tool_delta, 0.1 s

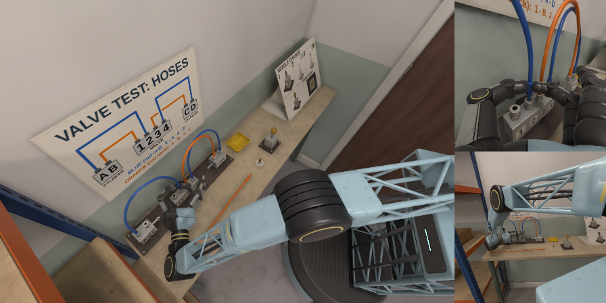R -182 721 346, -15 -3 99, 99 0 15, 3, tips 0 -15 157, 30 95 176, 0 12 159, -30 95 177. Camera 831, 1 82 57, 100 -1 0

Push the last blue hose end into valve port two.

R492500500500500500497t500517489i500500500m500473481r500500500
